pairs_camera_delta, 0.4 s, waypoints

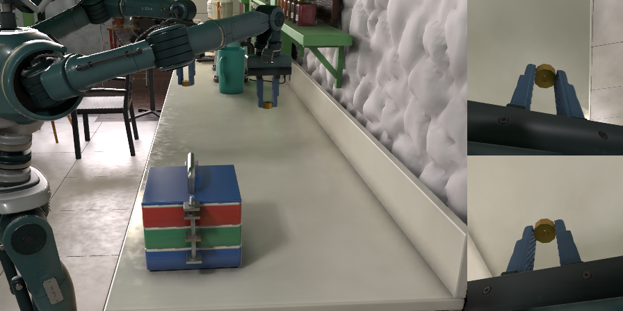R 86 -137 1305, 1 94 34, -99 5 -13, 26. L -145 -229 1560, 1 94 34, -94 -11 32, 25. Base. Camera 534, 0 -94 -34

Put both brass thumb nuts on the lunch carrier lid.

R: position x=-26 y=-12 z=+29 rotation rx=-0.1 ry=-42.5 rz=-15.0 grip=-25 | L: position x=+3 y=+2 z=-10 rotation rx=-0.1 ry=-19.5 rz=-6.9 grip=-25 | base forward=+0 left=+0 turn_left=+0.0
